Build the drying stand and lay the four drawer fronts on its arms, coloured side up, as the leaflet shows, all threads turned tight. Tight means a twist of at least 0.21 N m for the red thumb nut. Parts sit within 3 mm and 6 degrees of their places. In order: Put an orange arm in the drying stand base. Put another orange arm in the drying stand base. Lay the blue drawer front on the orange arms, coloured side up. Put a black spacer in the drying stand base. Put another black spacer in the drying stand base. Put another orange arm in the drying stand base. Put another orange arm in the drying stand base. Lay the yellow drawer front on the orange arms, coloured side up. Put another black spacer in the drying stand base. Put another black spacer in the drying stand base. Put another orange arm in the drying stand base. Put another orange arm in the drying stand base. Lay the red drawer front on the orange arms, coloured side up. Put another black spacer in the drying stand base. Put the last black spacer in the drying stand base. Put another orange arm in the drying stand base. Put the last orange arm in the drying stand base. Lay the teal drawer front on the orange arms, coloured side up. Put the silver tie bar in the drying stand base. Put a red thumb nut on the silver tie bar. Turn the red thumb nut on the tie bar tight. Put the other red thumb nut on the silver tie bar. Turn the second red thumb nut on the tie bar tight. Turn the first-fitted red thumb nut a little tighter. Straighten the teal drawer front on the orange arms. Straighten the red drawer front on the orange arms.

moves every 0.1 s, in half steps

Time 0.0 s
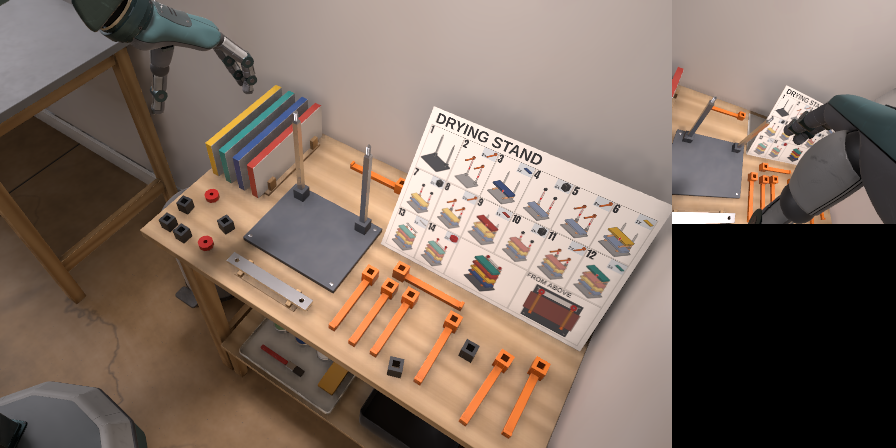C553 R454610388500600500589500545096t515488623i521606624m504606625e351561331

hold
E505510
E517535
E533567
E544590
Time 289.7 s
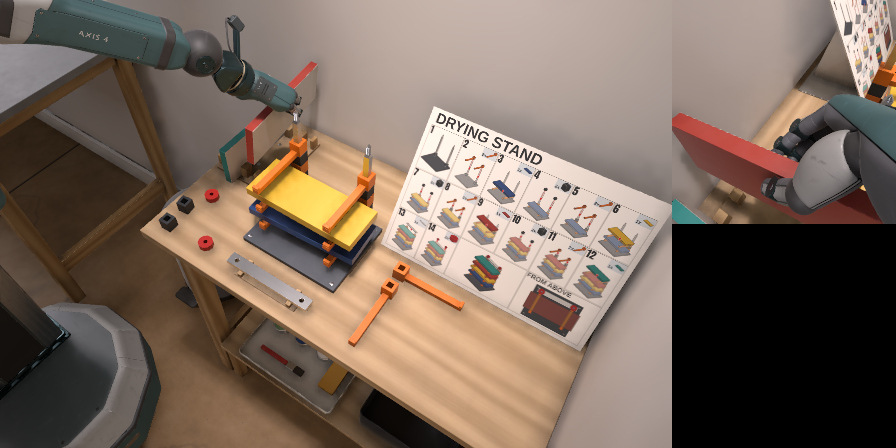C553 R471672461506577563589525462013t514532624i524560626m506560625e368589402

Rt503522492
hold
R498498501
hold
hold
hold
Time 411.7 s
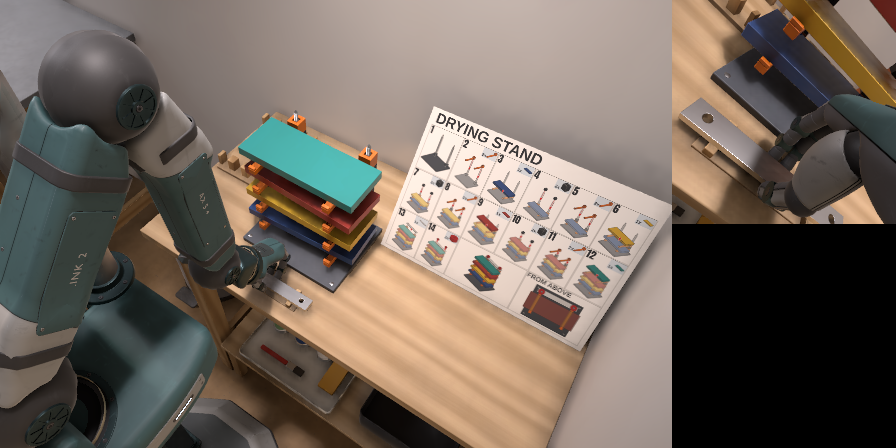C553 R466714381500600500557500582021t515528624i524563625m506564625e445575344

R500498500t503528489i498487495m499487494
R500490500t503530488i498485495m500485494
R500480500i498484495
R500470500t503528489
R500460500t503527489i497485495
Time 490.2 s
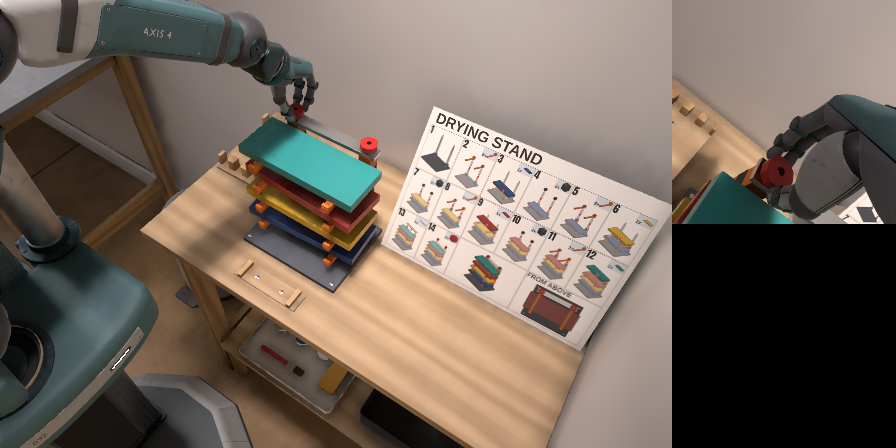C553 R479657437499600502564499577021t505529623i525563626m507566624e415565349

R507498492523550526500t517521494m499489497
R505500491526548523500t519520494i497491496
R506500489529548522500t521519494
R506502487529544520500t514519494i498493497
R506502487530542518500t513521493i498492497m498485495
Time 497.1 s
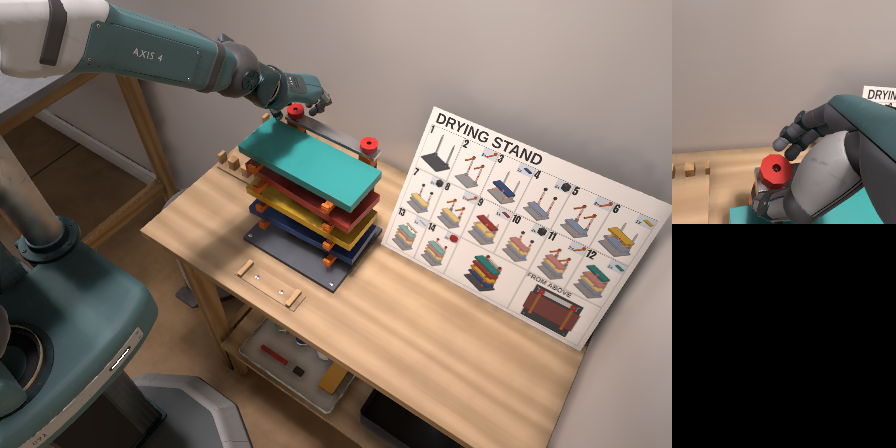C553 R479656436485591539594501535046t515516624i524577625m506578625e413563345

R501472498m500498500
R503456497499498497500
R506450496496494492500
R518462489488484484500
R534480479481472475500
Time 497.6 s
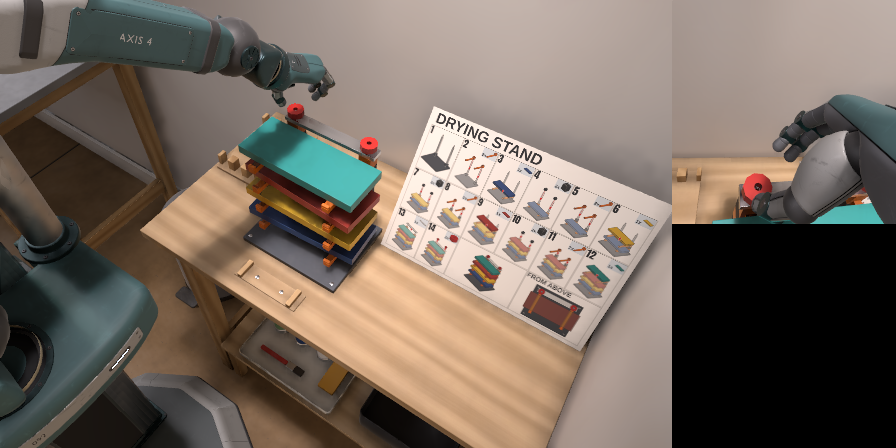C553 R482647433489594533591495542045t515517624i524577625m506577625e411561341

R545494472473464466500
R550498470470460463500
R550500468469458461500
R551502466467458460500
R553500465467458460500
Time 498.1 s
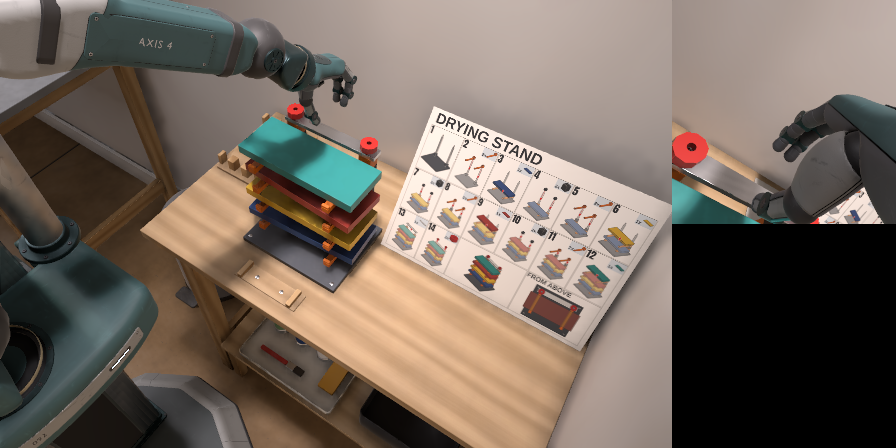C553 R496647425515599507565485574045t515517624i524577625m506577625e415562341

R551500466464458461500
R549502465463458463500
R546504467465460464500
R543510470470466467500
R535520476474472475500
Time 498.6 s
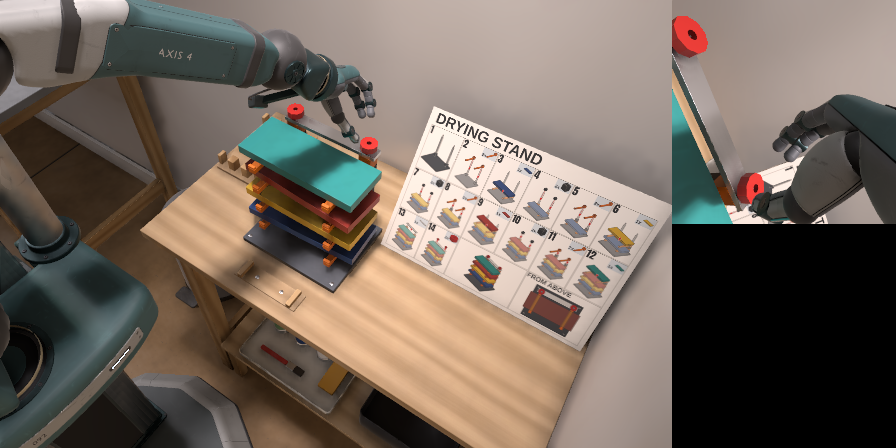C553 R509648416545588489532495594045t515517624i524577625m506577625e418563341

R522532484482482484500
R512540489490490491500
R504538495
R501530498
R500520500
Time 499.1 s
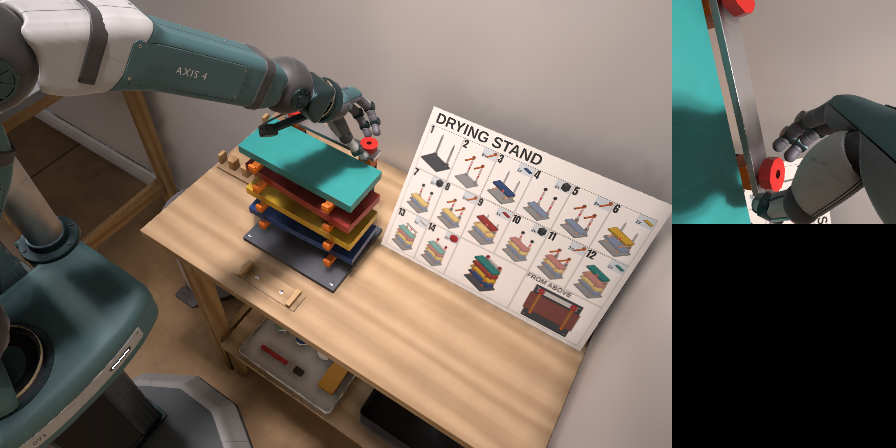C553 R511656414551585487526499597045t515517624i524577625m506577625e422565343

hold
hold
hold
Rt500509500i500491500m500491500
Rt500512500i500488500m500488500
Rt500512500i500488500m500488500
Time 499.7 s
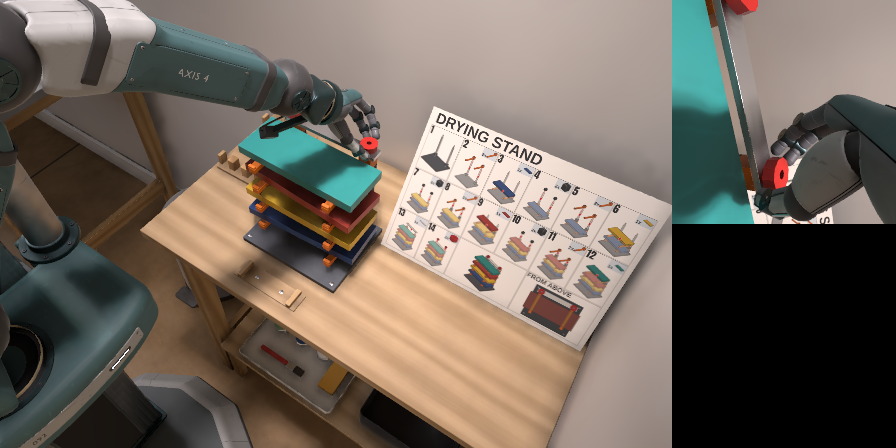C553 R512657414551585487526499597031t515524625i524569625m506569625e422566343

Rt500501500i500499500m500499500
Rt501511497i499497499m500497498
Rt502523492i498491496m499491495
Rt503530488i498487495m499487494
Rt503528489
R502498501503504505500t502529489i498485496m500485494
R504494499507518519500
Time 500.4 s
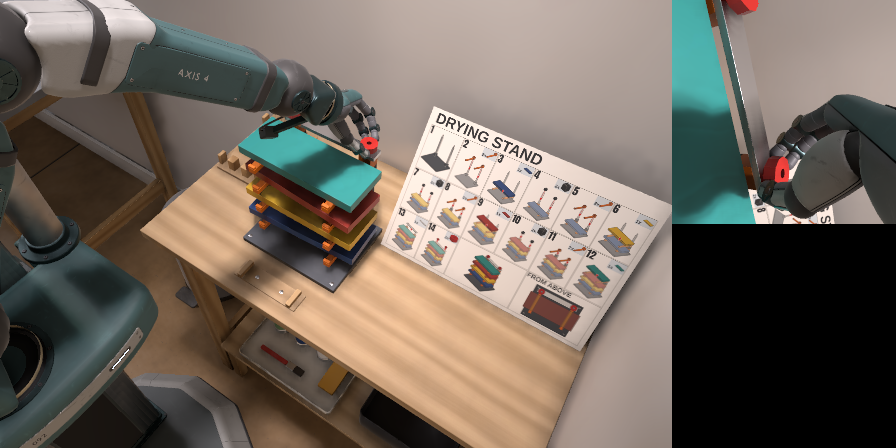C553 R511657414551585487526499596023t516528624i523565624m506566624e422566343

R509492499509530530500
R509492497514538536500
R509494497518544535500i498487496m499486495
R510494495521548534500t504528490i499488496m499487495
R508494494524550531500t505527490i499489496
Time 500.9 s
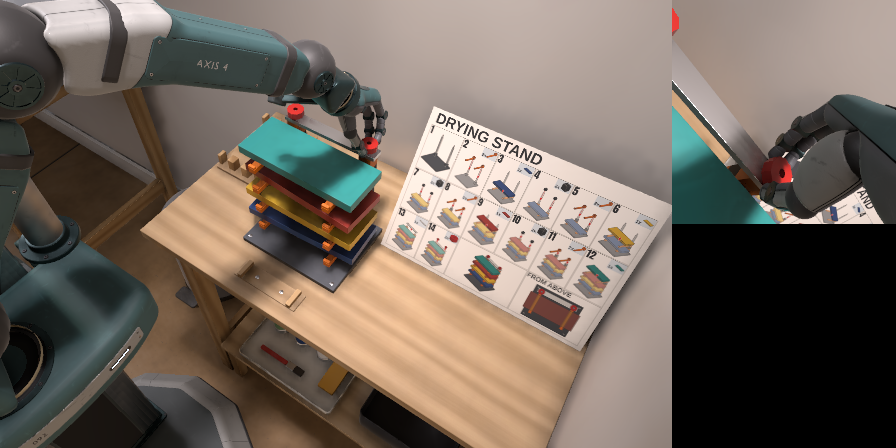C553 R512657414518598487557500582022t513528624i524564625m506566624e426568345

R509494492526554529500t505526491m499487496
R507496490529556526500i498491497m499488496
R506496489532556525500
R504498489533554521500
R504498489534552517500t507525492
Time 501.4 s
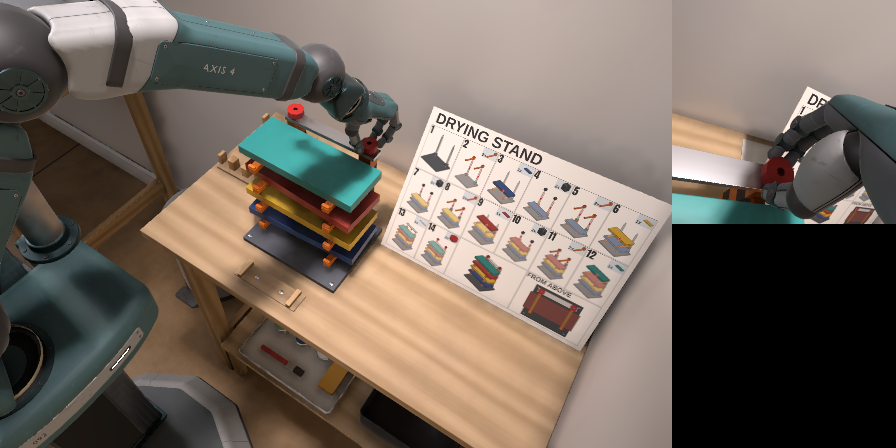C553 R512656414495599511589499546022t511528624i524563625m506567624e427568343

R502500488537550516500
R500500487538548512500
R500502487539544510500t509524492
R498504487540540506500
R498504487534532505500t511523492
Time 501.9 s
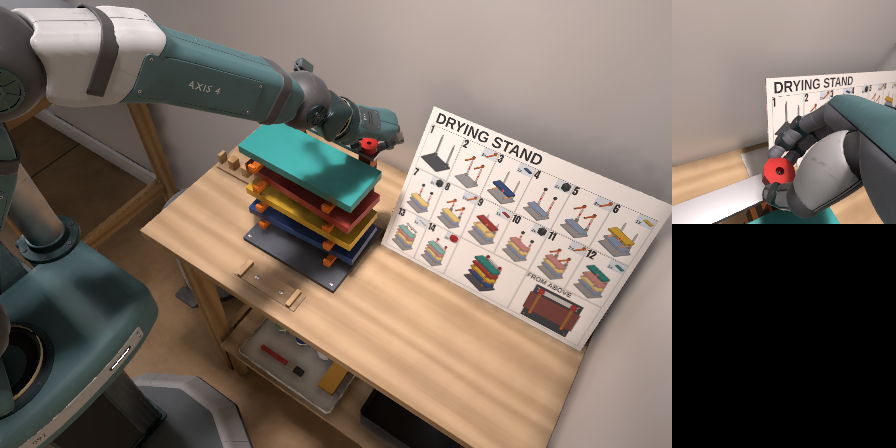C553 R512656414496591542599500512022t511529624i524564625m506568624e424566340

R499502489520518502500m499485495
Rt510524491i497489496
hold
hold
Rt506515496i499493498m500491498
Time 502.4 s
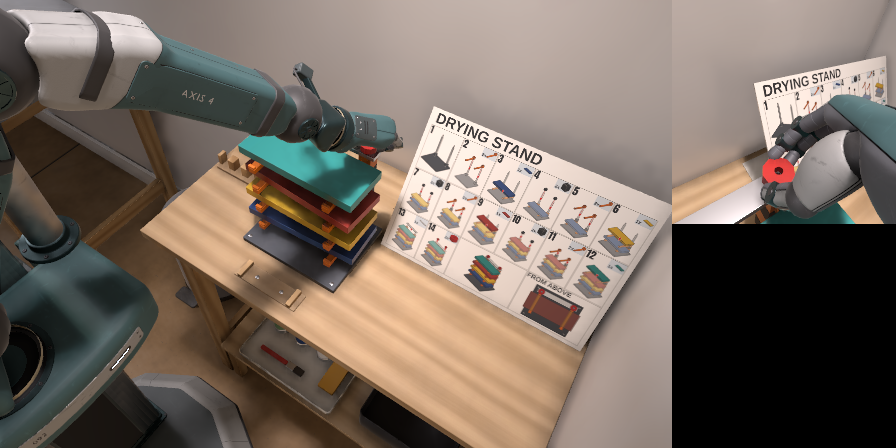C553 R512656414500585553600499501022t512528624i524564625m506567624e423565340

Rt501503500i500499500m500498500
Rt500498500i500502500m500502500
Rt500497500i500504500m500504500
Rt500492499i500508499m500508500
Rt501491500i499510500m500510501
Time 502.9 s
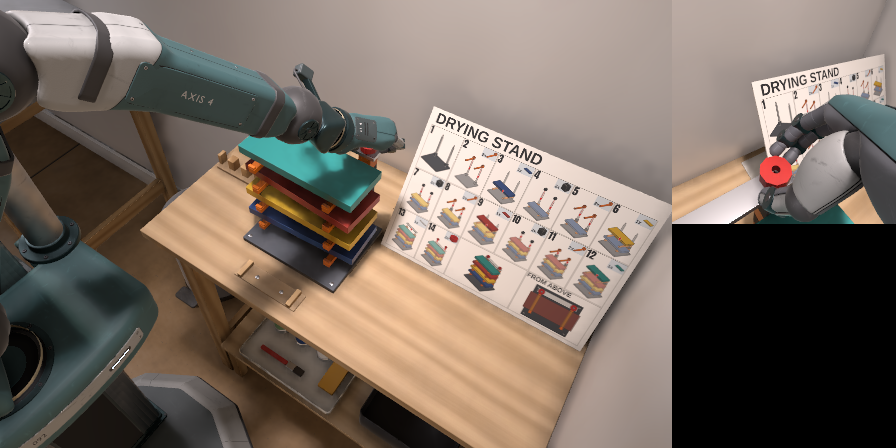C553 R512656413500585553600500500036t512522624i525571625m507574624e423565340

Rt502494500i499507500m500504501
Ri500502500m500499500
R500500500491490495500m500498500
R499498504473468481500t501500500i500499500
R498498506455448469500
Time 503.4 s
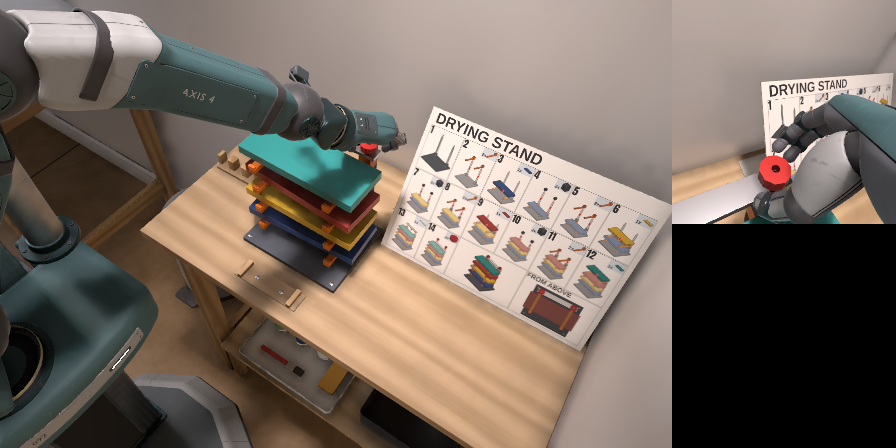C553 R512656413500589546599495510043t514518624i524576625m507576625e423565340

R496498507449438463500
R496498507448434460500
R494500506448434460500
R494500506448434460500
R494500506448434460500
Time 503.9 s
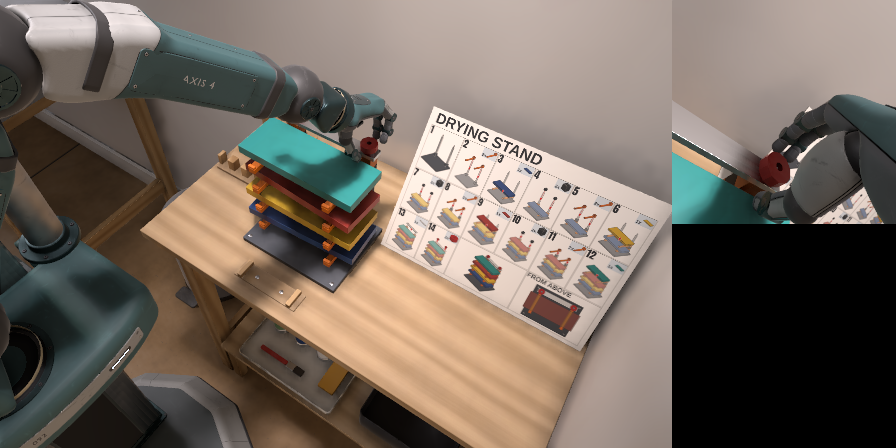C553 R512657413522597502567483572042t515518624i524575625m507576625e423566342

R492502504448434460500
R491502503448434460500
R493502502457444465500
R496502501475468479500
hold
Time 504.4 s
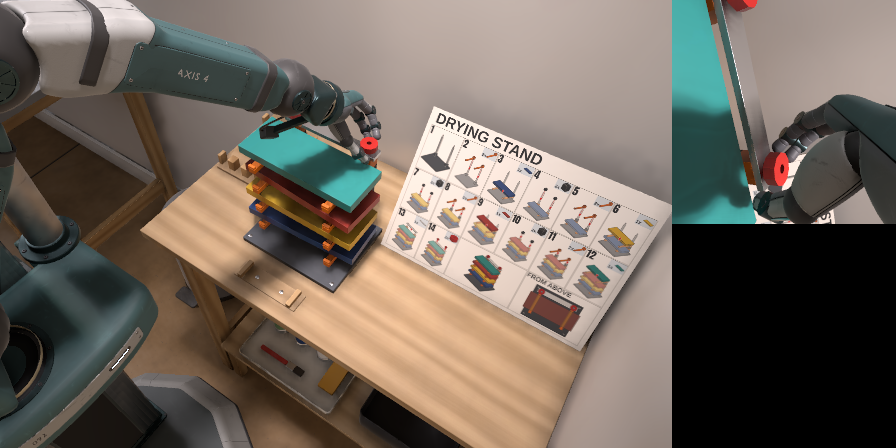C553 R512657413551585486526500596042t515518624i524575625m507576625e422565343

hold
Rt500503500i500496500m500497500
Rt500511500i500488500m500488500
Rt500511500i500488500
Rt500510500i500500499m500493500
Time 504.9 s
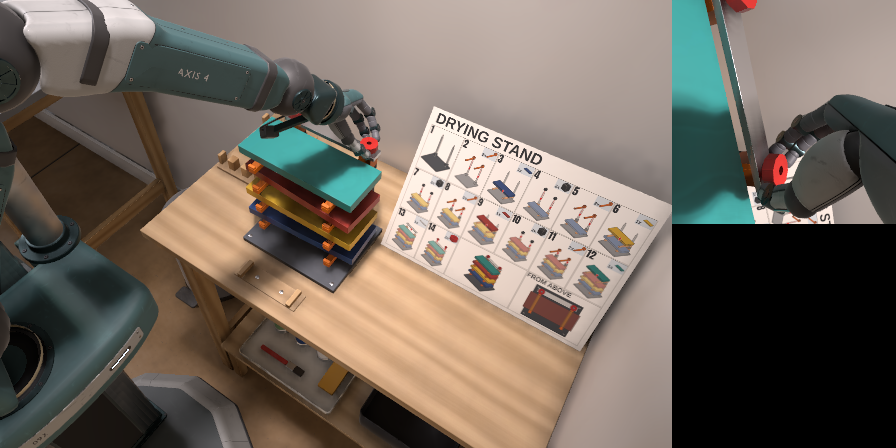C553 R512657414551585486527500596026t515527624i525568626m507568626e422565343

Rt501501499i499497498m499499498
Rt502511496i498491497m499494496
Rt503522492i498484496m499487494
Rt503524490i498483495m499485494
R499498497t503526490i498482495m500485494
R500496500505510512500m500485495
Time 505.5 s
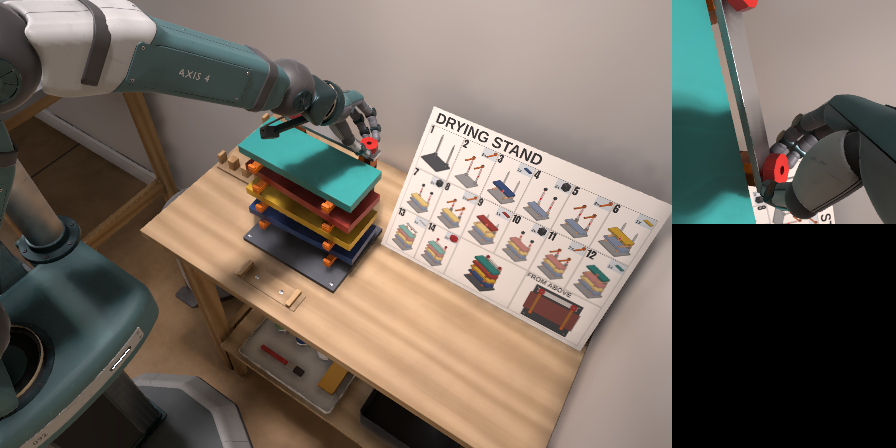C553 R512657413550585486527500596023t515530623i524568625m506567624e422566343

R503494503509524526500
R506494502514536534500
R506494500516542536500
R507494498518546535500t507528489i497486496m499487495
R508494496521550532500t508527490i497487496m499488495
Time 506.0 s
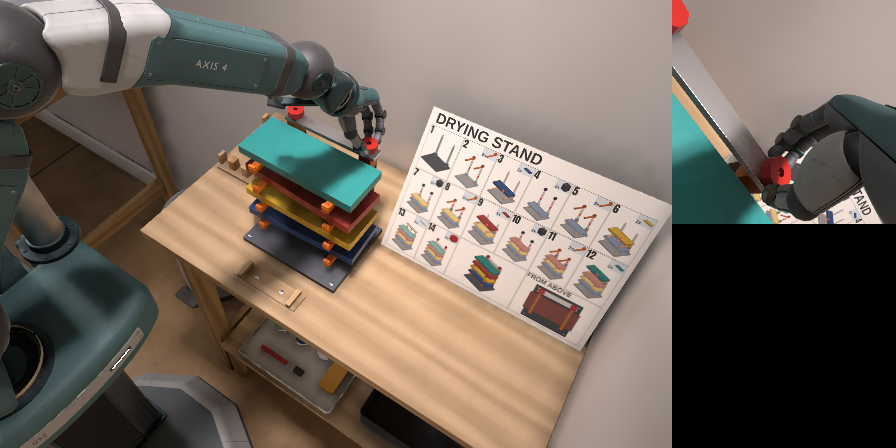C553 R512657414525596485550500586023t511527623i524564625m507566624e426568345

R508494494526552529500i498489497m499488496
R509496492527554527500t509526491i498490497m499488496
R507498490530556524500t511526491i498491497
R506498487533556523500t512525491i498492497
R504500487534554519500t513524492i498493497
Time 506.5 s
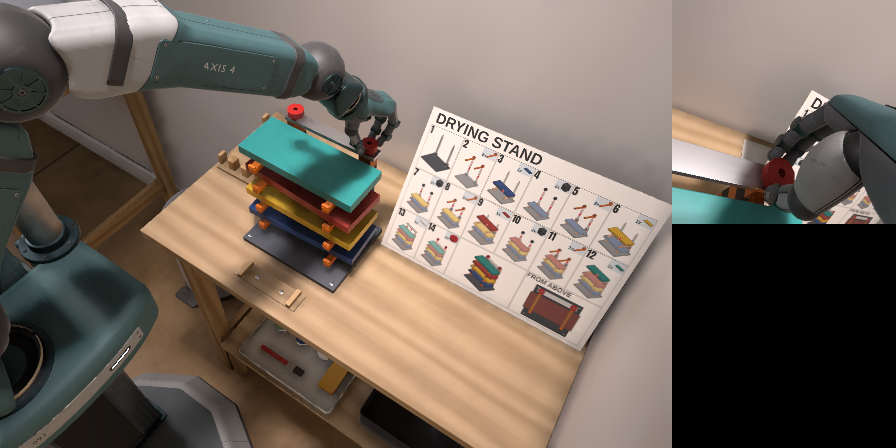C553 R512656415497600505584500554021t509529623i524562625m507567624e427568344

R504502487534552517500
R502502486537550514500
R500502485539546510500
R500504485540542506500t513524491i498490496m499485495
R500504485538538506500t514525491
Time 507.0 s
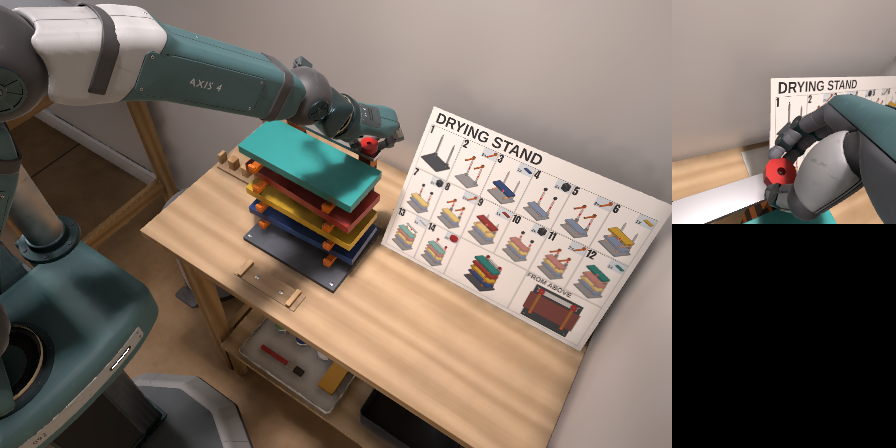C553 R512656414496591542599499512022t510529623i524564625m507569625e424566341

R500504487528526505500t514526490i498488496m498483494
Rt514527490m498482494
Rt514527489i497487495
hold
Rt512523492i497489496m499485495
